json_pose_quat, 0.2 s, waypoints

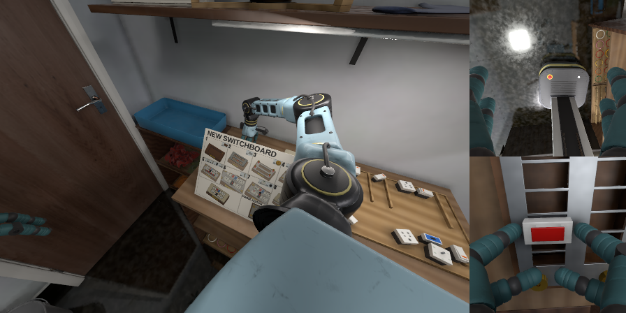R 403 -618 67, -1 3 -100, -13 99 3, 50, tips 19 -33 131, 19 33 131, -19 14 109, -19 -13 109. L 523 142 271, 0 0 -100, 0 -100 0, 112, tips 19 66 131, 19 -66 131, -19 -66 131, -19 66 131. Base. Head -54 46. Camera 101 -68 624, 40 -57 -72, -81 -58 0
{"right": {"position": [0.403, -0.618, 0.067], "rotation": [0.006, 0.063, -0.998, -0.016], "gripper": 0.050, "thumb": [0.019, -0.033, 0.131], "index": [0.019, 0.033, 0.131], "middle": [-0.019, 0.014, 0.109], "ring": [-0.019, -0.013, 0.109]}, "left": {"position": [0.523, 0.142, 0.271], "rotation": [0.001, -1.000, 0.000, 0.001], "gripper": 0.112, "thumb": [0.019, 0.066, 0.131], "index": [0.019, -0.066, 0.131], "middle": [-0.019, -0.066, 0.131], "ring": [-0.019, 0.066, 0.131]}, "base": [0.000, 0.000, 0.000], "head": [-0.949, 0.799]}

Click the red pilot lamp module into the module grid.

{"right": {"position": [0.402, -0.618, 0.081], "rotation": [0.004, 0.066, -0.998, -0.012], "index": [0.019, 0.034, 0.131]}, "head": [-0.946, 0.799]}
